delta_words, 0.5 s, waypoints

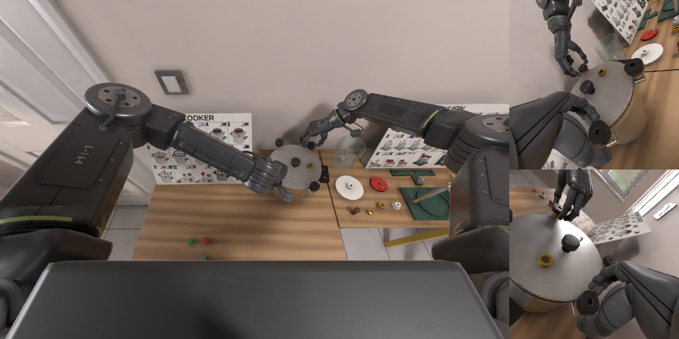R 222 512 434, 0 100 0, -100 0 4, 41, tips 12 12 104, 20 67 106, 5 66 105, -8 34 55, -18 33 50. L 75 513 269, 0 100 0, -54 0 -84, 42, tips 12 -12 104, 20 -66 106, 6 -66 105, -8 -34 55, -18 -33 50. Base. Head 0 58. Camera 676, 0 85 53, 100 0 0

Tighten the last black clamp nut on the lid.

R left 2 up 24 near 17 ccw 1 open 1t501499500i500500500m500501500r500500500l500500500 L right 2 up 24 away 19 tipaway 0 open 1t500500500i500499500m500499500r500501501l500500500 B500500500
